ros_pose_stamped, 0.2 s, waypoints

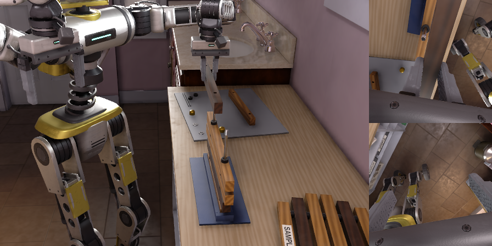R 336 -322 437, 0 0 -100, 0 -100 0, 110. L 364 200 320, -1 0 -100, -74 -68 0, 22. Base. Camera 1054 -799 778, -55 70 -46, 78 62 1
right_pose: {position: {x: 0.3356, y: -0.3216, z: 0.4375}, orientation: {x: -1.000, y: 0.000, z: 0.000, w: 0.001}}
right_gripper: {position: 0.1100}
left_pose: {position: {x: 0.3640, y: 0.1996, z: 0.3196}, orientation: {x: 0.915, y: -0.403, z: -0.003, w: 0.001}}
left_gripper: {position: 0.0219}
base: {forward: 0.0000, left: 0.0000, turn_left: 0.000}

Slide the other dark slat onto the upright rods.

right_pose: {position: {x: 0.3357, y: -0.3218, z: 0.4373}, orientation: {x: -1.000, y: 0.000, z: 0.000, w: 0.001}}
left_pose: {position: {x: 0.3840, y: 0.1829, z: 0.3171}, orientation: {x: 0.915, y: -0.402, z: -0.003, w: 0.002}}
left_gripper: {position: 0.0160}
base: {forward: -0.0001, left: 0.0000, turn_left: 0.000}
